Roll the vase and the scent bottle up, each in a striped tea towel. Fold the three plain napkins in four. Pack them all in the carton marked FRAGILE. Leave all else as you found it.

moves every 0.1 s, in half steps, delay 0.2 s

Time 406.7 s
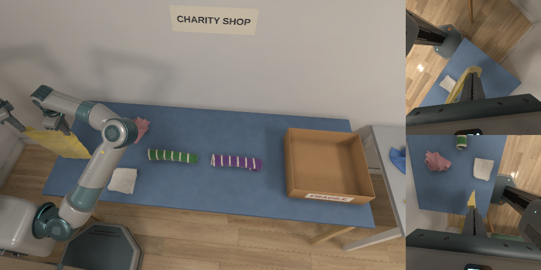C557 R341748413486599502490500400002e427688375 L286748419502600500436502577003e202696404

hold
R505498494 L491500494
R504498489 L492500489
R503498483 L491500482
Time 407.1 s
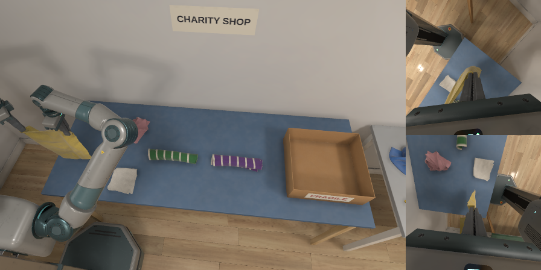C557 R341748413486599502490500400002e427688375 L286748419502600500436502577003e202696404

R501498477 L491502474500502507500
R500498473 L490502470
R499498471 L489500468
R499498471498500501500 L490500470
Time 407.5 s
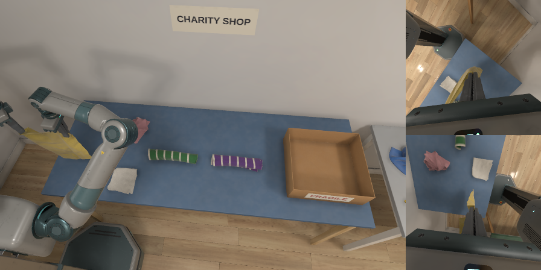C557 R341748409486599502490501400002e427687374 L285748415501600500436501577003e202695403

R497498472 L491500472501502504500
R498498477 L492500476
R500498483 L493500480499502506500
R502498489
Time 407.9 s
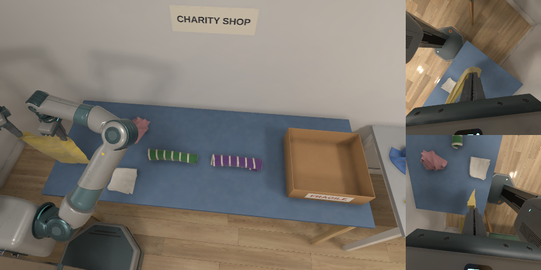C557 R340748405486599501490500400002e428687373 L285748410500600500437500577002e201694402

L495500494501500504500
hold
hold
hold
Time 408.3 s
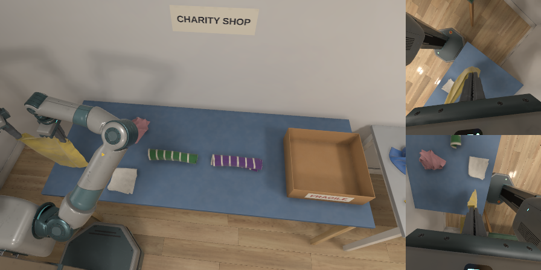C557 R340748404486599501490500400002e428687372 L285748409499600500436499577002e202694402

hold
B497500500
R503500500 B487500501
B471500501
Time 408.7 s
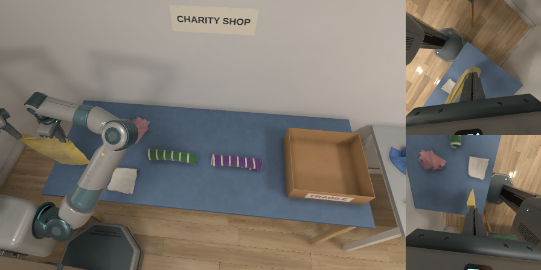C557 R340748403486599501490500400002e428687372 L285748409499600500436499577002e202694401

B458500501
B453499502
B456499502
B466500501
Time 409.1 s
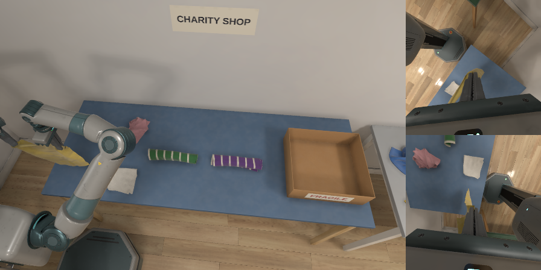C557 R337748387486599501491500400002e426686356 L282748392499600500436499577002e200693385

B483500501
hold
hold
hold
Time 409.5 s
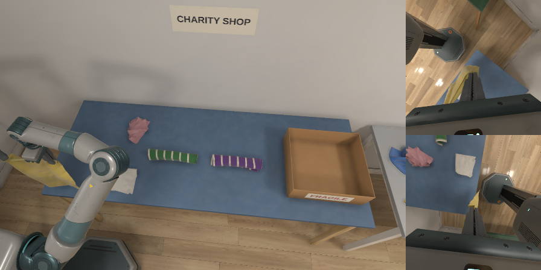C557 R336748377486599502491500400002e425687348 L281748382499600501436499577002e199694376

hold
hold
hold
hold
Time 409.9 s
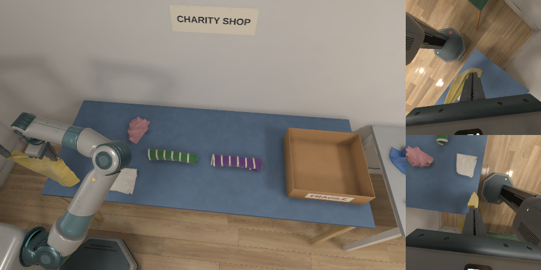C557 R336748379486599501491500400002e425687348 L282748383499600500436499577002e199694376

hold
hold
L494500499
hold
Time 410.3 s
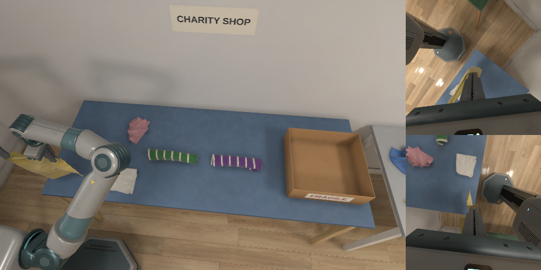C557 R337748379486599501491500400002e425687348 L282748384499600500436499577002e199694376

R499498496 L499498496500500500500
hold
L499500498
hold
